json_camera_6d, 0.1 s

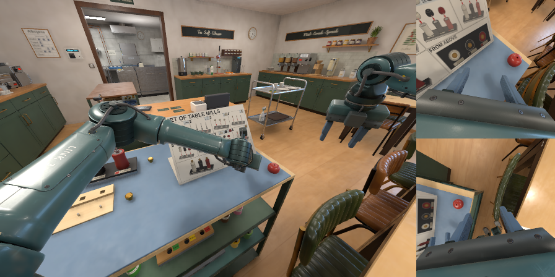R 413 4 445, 10 77 62, 83 29 -48, 62. L 151 94 554, 34 28 90, 88 23 -41, 69. Base. Camera 1309, 0 -86 -51
{"right": {"position": [0.413, 0.004, 0.445], "rotation": [0.553, -0.564, 0.613, 0.827, 0.286, -0.484], "gripper": 0.062}, "left": {"position": [0.151, 0.094, 0.554], "rotation": [0.323, -0.931, 0.167, 0.883, 0.233, -0.406], "gripper": 0.069}, "base": [0.000, 0.000, 0.000]}

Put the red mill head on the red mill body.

{"right": {"position": [0.413, 0.004, 0.445], "rotation": [0.553, -0.564, 0.613, 0.827, 0.286, -0.483], "gripper": 0.062}, "left": {"position": [0.203, 0.094, 0.571], "rotation": [0.326, -0.936, 0.133, 0.871, 0.243, -0.428], "gripper": 0.069}, "base": [0.000, 0.000, 0.000]}
